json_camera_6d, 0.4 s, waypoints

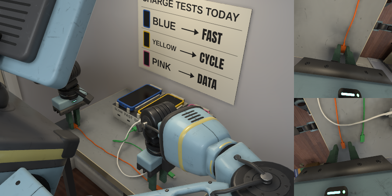R 29 226 777, 0 85 53, 70 -37 61, 31. L -258 92 1020, -1 85 52, -70 37 -61, 15. Base. Camera 1476, 0 -85 -52
{"right": {"position": [0.029, 0.226, 0.777], "rotation": [-0.714, -0.372, 0.593, 0.700, -0.374, 0.609], "gripper": 0.031}, "left": {"position": [-0.258, 0.092, 1.020], "rotation": [0.717, 0.369, -0.591, -0.697, 0.373, -0.613], "gripper": 0.015}, "base": [0.000, 0.000, 0.000]}

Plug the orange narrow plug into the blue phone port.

{"right": {"position": [0.029, 0.239, 0.785], "rotation": [-0.717, -0.368, 0.592, 0.697, -0.372, 0.613], "gripper": 0.023}, "left": {"position": [-0.258, 0.092, 1.020], "rotation": [0.717, 0.369, -0.591, -0.697, 0.373, -0.613], "gripper": 0.000}, "base": [0.000, 0.000, 0.000]}
